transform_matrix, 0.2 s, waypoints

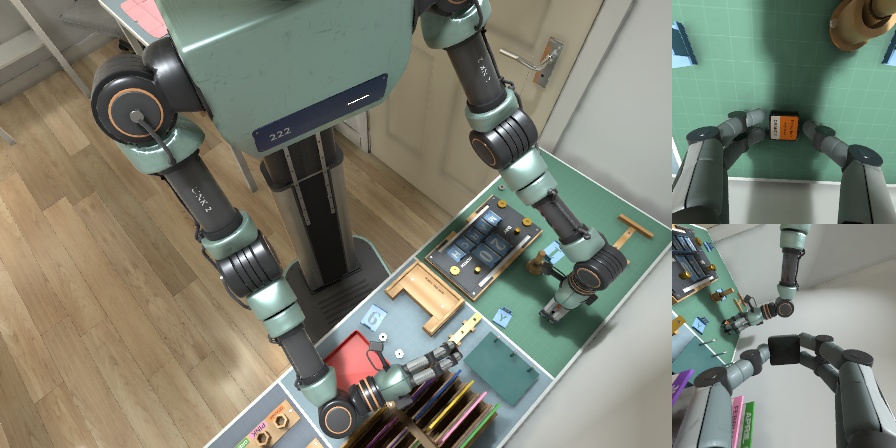R 481 47 230, 2 100 5, 25 -6 97, 27, tips 0 -22 145, 12 22 146, -12 22 146. L 482 390 16, 0 0 -100, -27 96 0, 41, tips 0 30 145, 12 -29 146, -12 -29 146. Base. Camera 591 -153 1069, -48 15 -87, 45 89 -10
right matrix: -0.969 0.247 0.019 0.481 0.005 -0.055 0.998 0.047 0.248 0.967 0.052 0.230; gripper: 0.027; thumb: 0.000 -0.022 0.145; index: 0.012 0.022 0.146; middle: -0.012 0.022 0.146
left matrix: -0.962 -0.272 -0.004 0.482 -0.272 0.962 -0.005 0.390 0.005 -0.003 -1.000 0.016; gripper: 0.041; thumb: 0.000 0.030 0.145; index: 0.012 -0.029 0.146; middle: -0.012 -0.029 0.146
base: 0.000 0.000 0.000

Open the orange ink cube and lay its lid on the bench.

right matrix: -0.969 0.248 0.019 0.481 0.005 -0.055 0.998 0.047 0.248 0.967 0.052 0.230; gripper: 0.012; thumb: 0.000 0.007 0.131; index: 0.012 -0.001 0.137; middle: -0.012 -0.001 0.137
left matrix: -0.962 -0.273 -0.005 0.481 -0.273 0.962 -0.005 0.390 0.006 -0.004 -1.000 0.018; gripper: 0.047; thumb: 0.000 0.033 0.146; index: 0.012 -0.031 0.146; middle: -0.012 -0.032 0.147
